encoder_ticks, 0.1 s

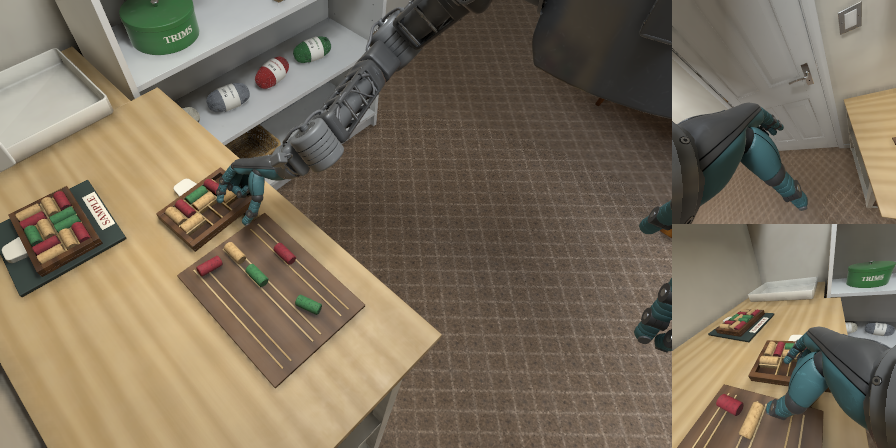R joints -23 35 10 116 -13 -75 130, 433 -545 76, 65 -13 -75, -23 -97 -4, 44, tips 15 6 124, 15 87 126, 6 44 74, -10 40 66. L joints 99 33 -71 114 67 -103 88, 493 54 454, 5 -11 -99, -98 -19 -3, 96, tips 15 12 123, 21 -106 124, 4 -106 125, -13 -107 122. Torso joints 506. Base. Camera 808 -76 817, -49 -30 -82, -52 85 -1
1790,2443,2167,3364,1905,1195,3524,44,15,6,124,15,87,126,6,44,74,-10,40,66,3176,2418,1238,3347,2811,880,3045,96,15,12,123,21,-106,124,4,-106,125,-13,-107,122,506,0,0,2048

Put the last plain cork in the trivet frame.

1867,2417,2074,3335,1831,1147,3548,44,15,6,124,15,88,126,6,44,74,-10,40,66,3175,2419,1238,3348,2811,880,3045,96,15,12,123,21,-106,124,4,-106,125,-13,-107,122,506,0,0,2048
